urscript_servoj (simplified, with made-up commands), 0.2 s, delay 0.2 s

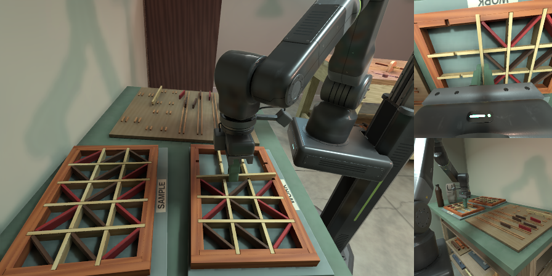R joints -58 43 80 4 60 41, 379 410 42, -8 -2 -100, -26 97 0, 5. Torso joints 438. Camera 388 796 368, 13 -84 -53, -98 -20 8
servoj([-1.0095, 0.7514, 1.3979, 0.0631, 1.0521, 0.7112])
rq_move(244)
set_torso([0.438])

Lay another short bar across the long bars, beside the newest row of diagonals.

servoj([-1.0319, 0.7511, 1.4587, 0.0103, 0.9410, 0.7611])
rq_move(255)
